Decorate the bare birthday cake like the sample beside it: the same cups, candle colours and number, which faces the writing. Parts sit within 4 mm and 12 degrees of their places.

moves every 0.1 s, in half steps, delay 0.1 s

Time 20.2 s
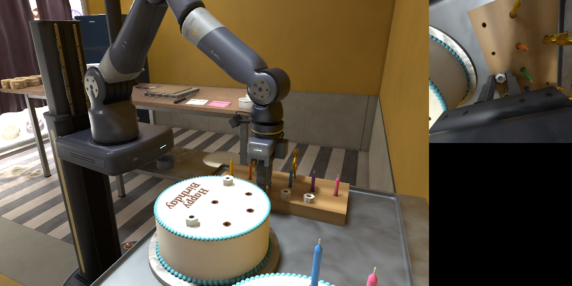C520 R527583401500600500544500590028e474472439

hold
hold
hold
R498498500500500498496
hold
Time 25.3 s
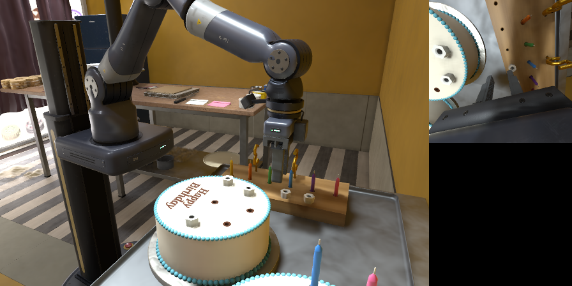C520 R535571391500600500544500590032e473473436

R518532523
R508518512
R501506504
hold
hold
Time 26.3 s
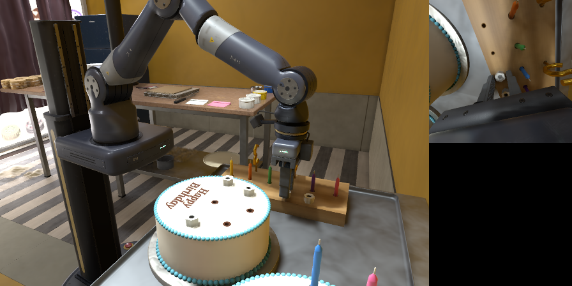C520 R539583396500600500544500590028e479479436

hold
hold
R498498500500502500489
hold
hold
hold
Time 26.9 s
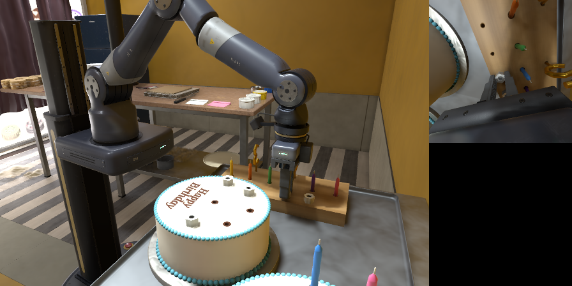C520 R539583396500600500545500589020e480480436

hold
R498500502500498498497
R498500502500498498497
R498500502500500500500
hold
R498496502
R498480502
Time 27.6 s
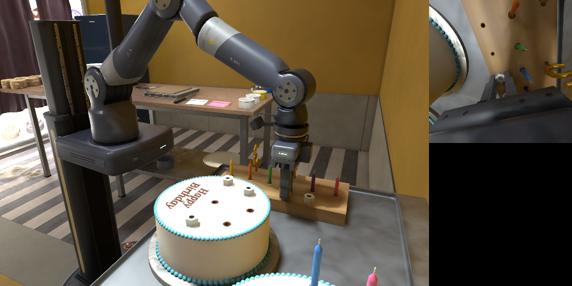C520 R539583396500600500544500590019e480479436

R498460500
R498442498
R493430493
R480428472
R466432450
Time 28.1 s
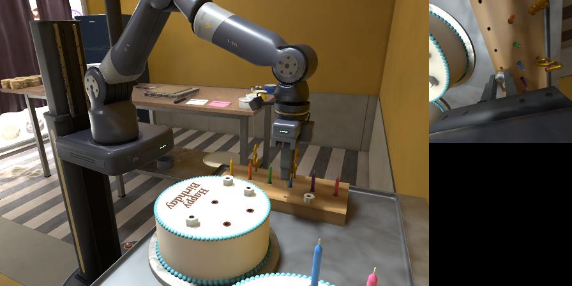C520 R538570395500600500544500590019e476474438

R457444432
R450456425
R448468420
R447474418
R445482418
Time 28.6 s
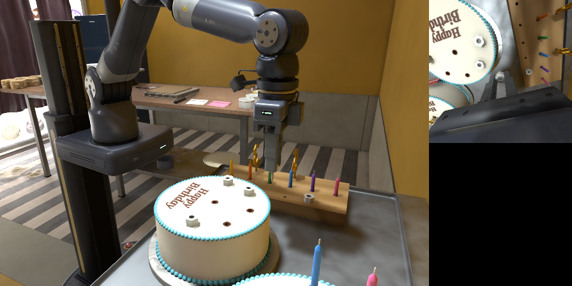C520 R526557375500600500544500590019e468472432

R448490422
R456498436
R469506454
R484510477
R495512493
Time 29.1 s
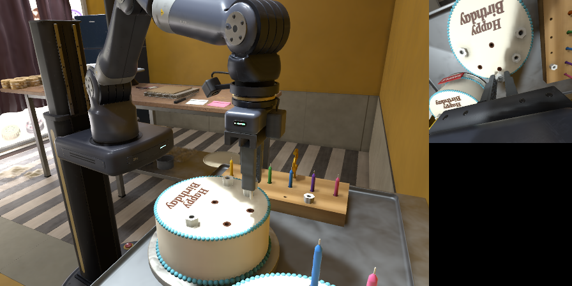C520 R515557357500600500544500590019e463477422

hold
R498500502
hold
hold
R500510502
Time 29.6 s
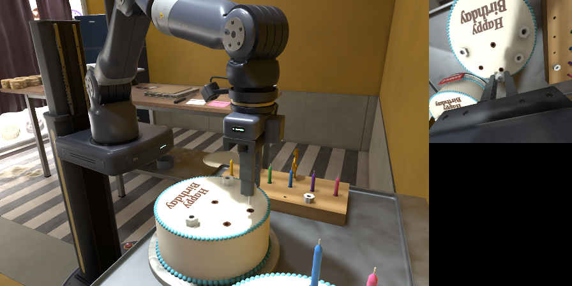C520 R514558357500600500544500590019e463478421

R500522502
R498526502
R498524502
R498524502
R498522502
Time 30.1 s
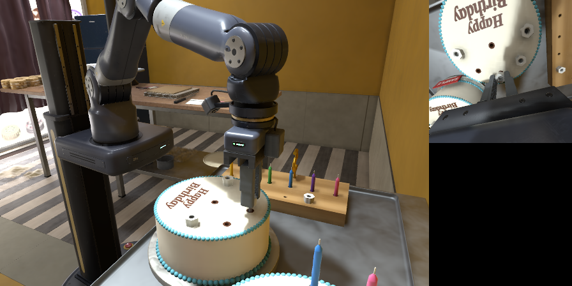C520 R515564357500600500544500590019e464479420

R498512502
hold
hold
R498498502500500500508
hold
hold
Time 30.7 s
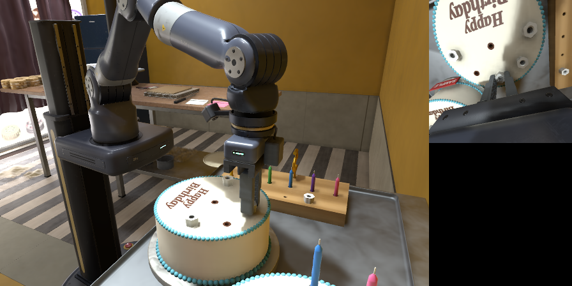C520 R515567357500600500544500590020e465480420

hold
R498494500500500500505
R500478502
R505462507
R526460527
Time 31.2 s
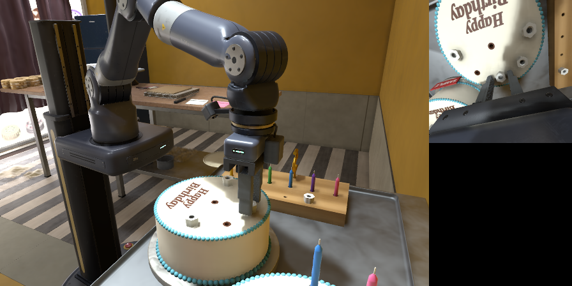C520 R515565357500600500544500590032e464480420

R547470546
R561492559
R564514563
R564530563
R563534561
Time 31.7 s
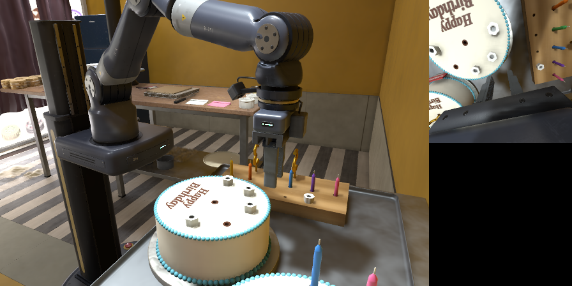C520 R528561369500600500544500590032e470478427

R563540559
R559542559
R554542554500498498500
R549542549
R535536534
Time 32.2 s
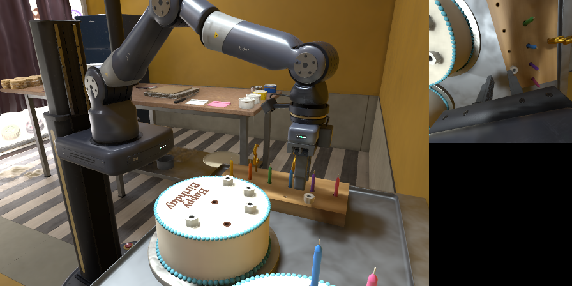C520 R545572385500600500543500590032e481484432

R521524520
R507510509
R500502502500500500500
hold
R498498500
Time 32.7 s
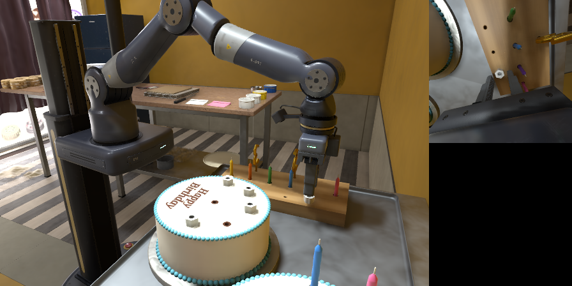C520 R550578391500600500543500590032e485488434

R496500501
R496512499
R496522497500500500496
R496524497
R496518499
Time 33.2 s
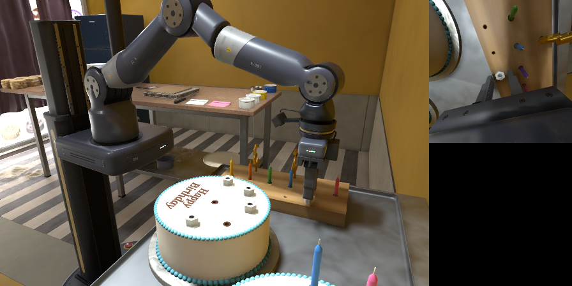C520 R550581390500600500543500590032e485489434

R498510502500502500500
hold
R498498500
R498498500498500500489
hold
